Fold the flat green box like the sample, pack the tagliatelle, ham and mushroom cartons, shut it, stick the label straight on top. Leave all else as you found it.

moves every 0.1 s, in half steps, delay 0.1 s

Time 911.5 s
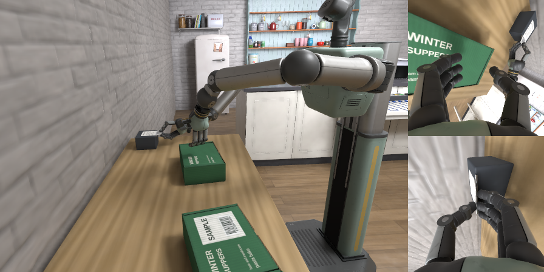C520 R438616589405521477520598505000t500493644i523512647m500506644r477511646e558551635 L485596507471582550458442570052t500535645i523466647m500466647r477466646e568519429

R506458499501500496500t500502499m500495497
R506444499502500492500m500492496
R509434498504500489500t500504499m500490494e507444524
R516434491504500489500t500506498m500487492e510444522
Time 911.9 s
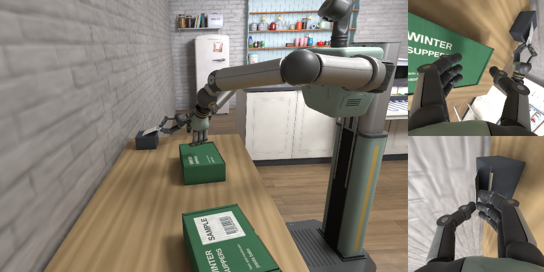C520 R439606589406525477525597506000t500492644i523512647m500506644r477511646e561541641 L485596507471582550458442570052t500535645i523466647m500466647r477466646e568519429

R531444480502498488500t500507497m500485491
R555468458502496490500t500509497m500484491
R577488442503496495500
R587494432503496495500
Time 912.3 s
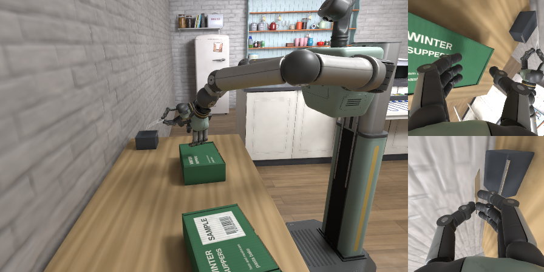C520 R448597583409533476532594508000t500492644i523512647m500505644r477511646e565534647 L485596507471582550458442570052t500535645i523466647m500466647r477466646e568519429

R587494432501496494500
R587496430501496494500e504490503
R589496430501494494500e498494500
R589496432501494494500e495498497
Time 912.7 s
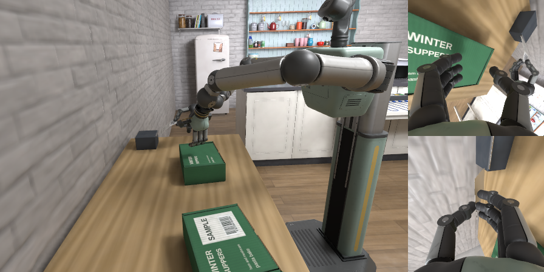C520 R468596568411537474536593511000t500492644i523512647m500505644r477511646e566533649 L485596507471582550458442570052t500535645i523466647m500466647r477466646e568519429

R589496434501496496500e490496490
R587496432503496496500e487502485
R587496430503494495500e483504482
R585498431501494494500t500503498m500495498e475502473
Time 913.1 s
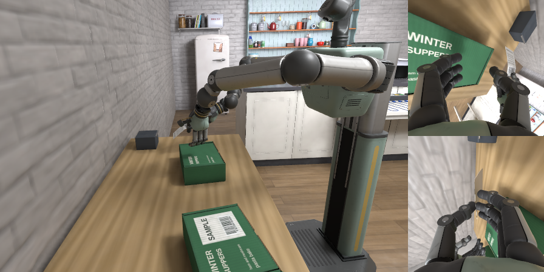C520 R490596551414542471539591514000t500492644i523512647m500505644r477511646e564533646 L485596507471582550458442570052t500535645i523466647m500466647r477466646e568519429

R576498434501496496500t500504496m500493497
R552502433501498496500t500505495m500490496
R525506434t500507494m500488495
R513510435t500510494m500486494
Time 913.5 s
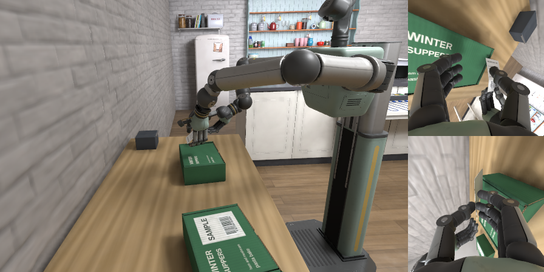C520 R501596537416544469541590515000t500491643i523512647m500504644r477511646e557535637 L485596507471582550458442570052t500535645i523466647m500466647r477466646e568519429

R512510437t500512494m500485493
R509504463
hold
hold
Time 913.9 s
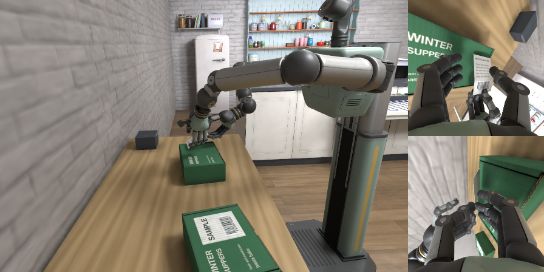C520 R503598528416544470541590515000t500491643i523512647m500504644r477511646e553539630 L485596507471582550458442570052t500535645i523466647m500466647r477466646e568519429

R502498500t500505501m500497498
Rt500507501m500496497 L502500500
R499504494t500510500m500495496 L500504510
R500512492500500498500t500511499m500491494 L497510524
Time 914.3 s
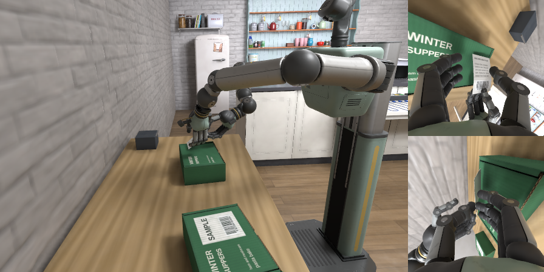C520 R503598528416544469541590515000t500493645i523512647m500507645r477511646e552539629 L485596508471582550458442570052t500535645i523466647m500466647r477466646e567519430

R504516493501500496500t500510497m500486492 L498512532
R507520495502500492500t500507495m500483491 L498512530
R513524498504500491500 L496512530
R516526503504500489500 L496512530
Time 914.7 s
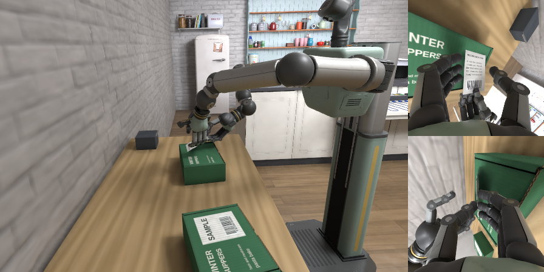C520 R504603527418549470546587516000t500495645i523512647m500508644r477511646e553545629 L483600515471582550458442570052t500535645i523466647m500466647r477466646e565521435

R518526504504500489500 L498512532
R516524503504500489500 L497514534
R510514500e500514492 L498522549
Re497500495 L496528560
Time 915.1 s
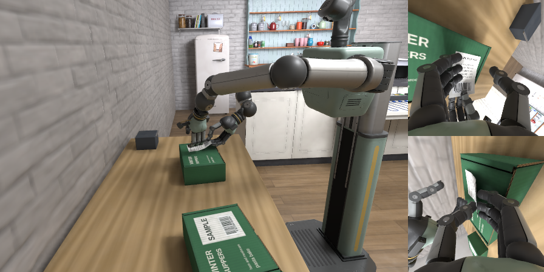C520 R506608527422555471552583519000t500494644i523512647m500507644r477511646e554551628 L482603522471582550458442570052t500535645i523466647m500466647r477466646e562524442

R502498500 L500530541
L501528515
L502516498
hold
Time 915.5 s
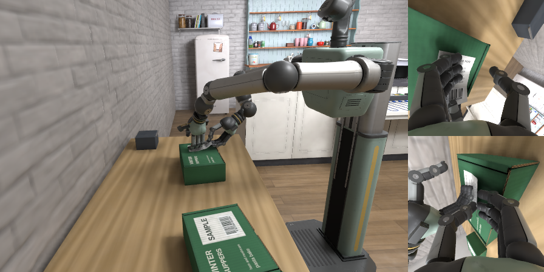C520 R506608528422556471552583519000t500494644i523512647m500507644r477511646e554551628 L482609529471582550458442570051t500535645i523467646m500466647r477467646e560527447

hold
Lr500497501
Rt500489500m500494498 Li500497500r500496501
Rt500485499m500490497 Lm500498500
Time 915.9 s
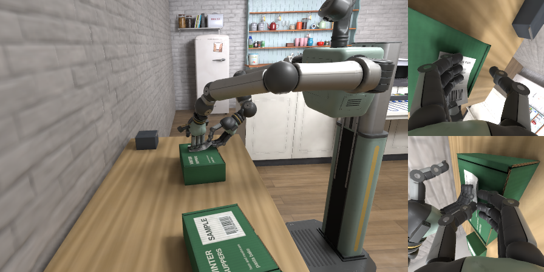C520 R506608528422556471552583519000t500494644i523512647m500507644r477511646e554551628 L482609529471582550458442570051t500535645i523467646m500467646r477468646e560527447

Rt500488497m500488496 Lr500495502
Rt500485498m500488496 Li500496501
Rt500486501m500489495 Lm500498500r500494502
Rt500491502m500492495
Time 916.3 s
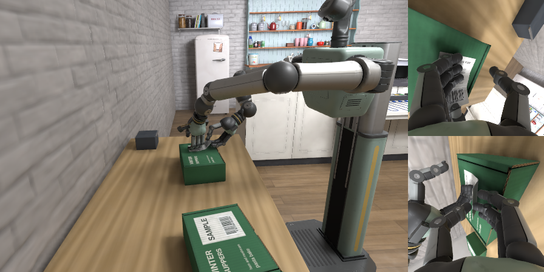C520 R506609528422556471552583519003t500479642i523512647m500499643r477511646e554551628 L482609529471582550458443570052t500535645i523466646m500466646r477468646e560527447

Rt500496502m500497496 Lm500500501r500493501
Rm500503498 Lm500501500r500492501
Rt500500501m500508499 Li500496501
Rm500509500 Lr500491501
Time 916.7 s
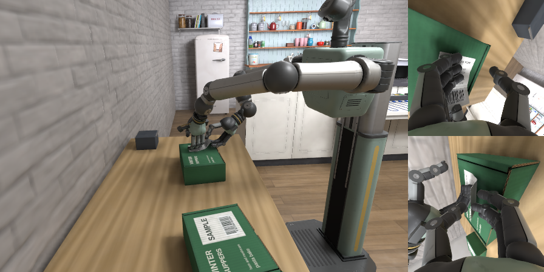C520 R506608528422556471552583519011t500472644i523512647m500501642r477511646e554551628 L482609529471582550458443570052t500535645i523466647m500466647r477468647e560527447

Rm500508501 Lr500491501
Rm500503501 Lr500491501
Rm500496501 L504506499500500500500
Rm500492501
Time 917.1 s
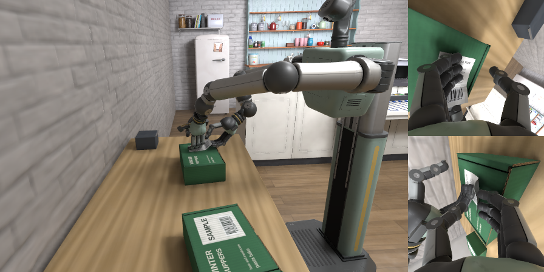C520 R506608527422556471552583519021t500472645i523512647m500510644r477511646e554551628 L482609529471582549458442570052t500535645i523466647m500466646r477466647e560527447

Rm500492501 Lr500492500
Rm500491499
R506498499m500488496 Li500496500
R508498500m500487493
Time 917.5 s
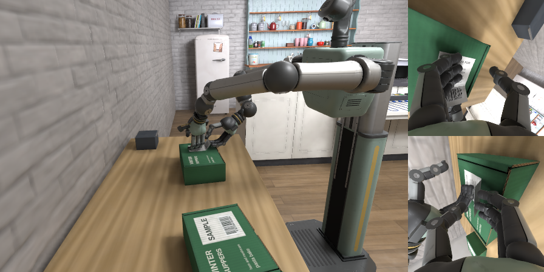C520 R507608528422556471552583519014t500472645i523512647m500503646r477511646e554551628 L482609529471582549458443570052t500535645i523466647m500466646r477465647e560527447

R510496500m500491494
R510496500m500496496 L505506497r500494501
R512494500m500500497 Li500496501
R512494500m500503498
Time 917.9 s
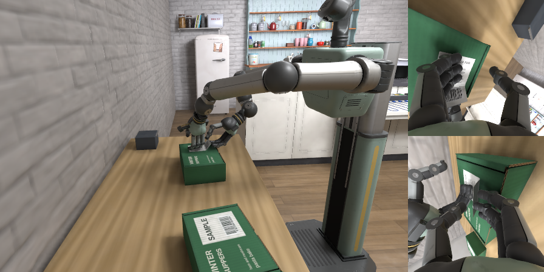C520 R508609528422556471552583519014t500472645i523512647m500503645r477511646e554551628 L482609529471582549458443570052t500535645i523466646m500466646r477465646e560527447

R512496500m500503498
R512496500m500499497 Lr500495501
R514498503m500495497
R514500503t500498500m500496499
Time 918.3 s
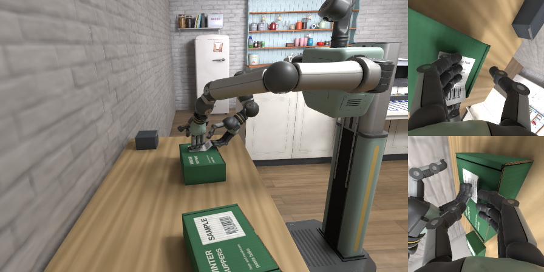C520 R510608528422556471552583519017t500472645i523512647m500506643r477511646e555552629 L482609529471582549458443570052t500535645i523466646m500466646r477464647e560527447

R514500501
R514500501t500497500
R514500501 Lr500496500
R512500500
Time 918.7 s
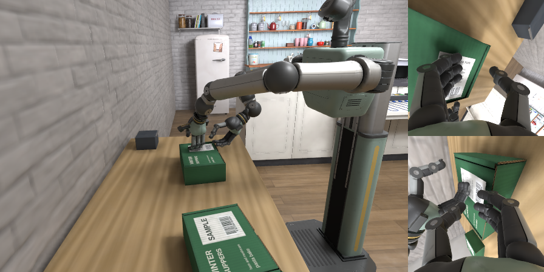C520 R513609529422556471552583519015t500470645i523512647m500503643r477511646e555553629 L482609529471582549458443570052t500535645i523466646m500466646r477465647e560527447

R508500500
hold
Lr500497501
Li500495501
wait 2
Lr500497501
hold
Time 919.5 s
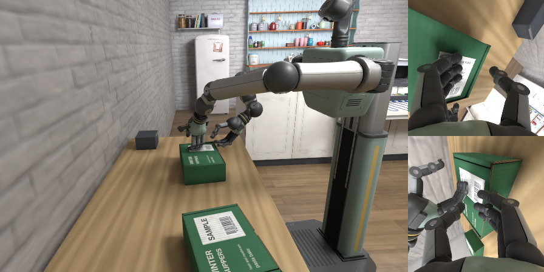C520 R514609529422556471552583519016t500469645i523512647m500503643r477511646e555553630 L482609529471582549458443570052t500535645i523466646m500466646r477465647e560527447

Lr500498500
hold
Li500494501
R502498502t500508500i500509500m500511503r500510500
R501488527502496500500t500505500i500513500m500522504r500513500 L504494499
R501474557502490500500t500500499i500515500m500522503r500516500 L508482502
R500464582500488498500t500494500i500514500m500520502r500514500 L507480518r500501500
R498462591500488498500t500490500i500513500m500516500r500513500 L501488535i500501500r500502500
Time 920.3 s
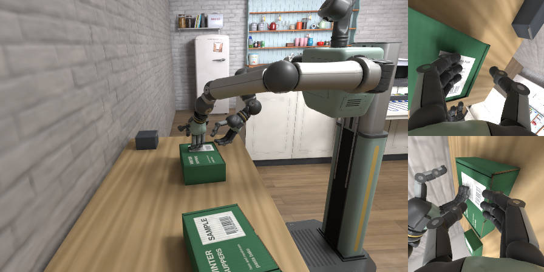C520 R513604540424556468552583522036t500471645i523526647m500525646r477526647e562543643 L482607530471582549458443570052t500535645i523461647m500466646r477463647e560526447

R492466600500486498500t500488500i500512500m500514500r500512500 L498506528i500504499
R485466607500484498500t500488500i500511500m500512500r500511500 L500520510
R482466609501484496500 L502508498
R486468603503486496500t500495500 L503482496i500501500
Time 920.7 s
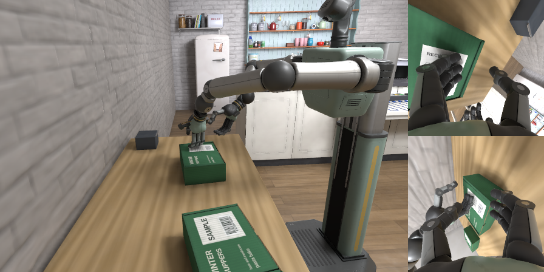C520 R511597563429558459550582528062t500460645i523539647m500539647r477539647e586536664 L482609535471582549458443571052t500536645i523466646m500466646r477465647e559527451

R490476571502492498500 L520480500
R498490528500496498500 L546490505
L556500507
L554502507
